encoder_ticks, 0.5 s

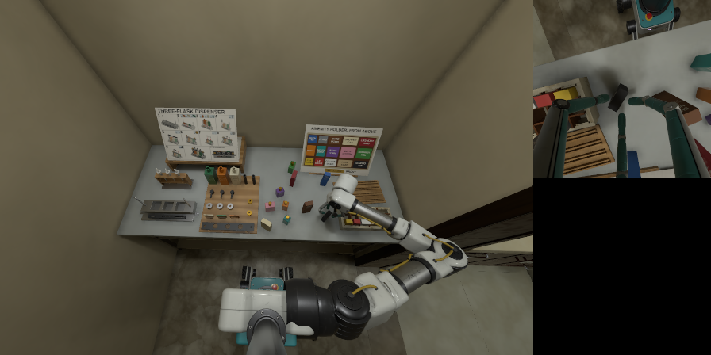R joints 63 70 -76 129 74 -87 12, 439 -310 86, 0 -1 -100, 69 73 -1, 37, tips 0 -34 200, 17 10 200, -18 10 200. Torso joints 411. Base. Camera 53 -8 1100, 50 2 -87, 3 -100 -1
2759,2845,1183,3518,2894,1061,2185,37,0,-34,200,17,10,200,-18,10,200,411,0,0,2048

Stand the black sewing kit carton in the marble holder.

2743,2842,1174,3508,2873,1081,2182,37,0,-34,200,17,10,200,-18,10,200,411,0,0,2048
